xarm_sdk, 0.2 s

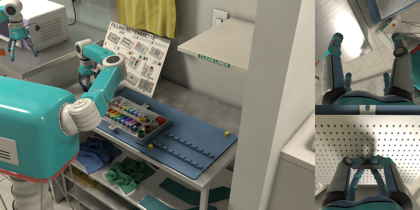R 543 -6 807, 0 0 -100, -44 90 0, 25, tips 0 -18 124, 18 0 124, 0 20 124, -20 0 124. L 410 249 1010, 0 0 -100, 0 -100 0, 126, tips 0 73 123, 73 0 123, 0 -73 123, -73 0 123. Base. Camera -911 -922 1789, 78 29 -55, 35 -94 0
right.set_servo_cartesian([543.1, -5.6, 807.2, 179.9, 0.0, -153.6])
right.set_gripper_position(165)
right.move_thumb(0.0, -17.6, 124.0)
right.move_index(17.9, 0.0, 124.1)
right.move_middle(0.0, 20.3, 123.8)
right.move_ring(-20.0, 0.0, 123.9)
left.set_servo_cartesian([409.9, 249.3, 1010.0, -180.0, 0.0, 0.1])
left.set_gripper_position(850)
left.move_thumb(0.0, 72.7, 123.1)
left.move_index(72.8, 0.0, 123.1)
left.move_middle(0.0, -72.8, 123.1)
left.move_ring(-72.8, 0.0, 123.1)
base.move(0.0, 0.0, 0.0)

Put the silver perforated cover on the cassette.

right.set_servo_cartesian([543.1, -5.5, 806.8, 179.9, 0.0, -153.6])
right.set_gripper_position(38)
right.move_thumb(0.0, 1.4, 113.0)
right.move_index(-9.1, 0.0, 106.1)
right.move_middle(0.0, -6.7, 106.8)
right.move_ring(8.0, 0.0, 106.9)
left.set_servo_cartesian([409.8, 249.2, 1010.0, -180.0, 0.0, 0.1])
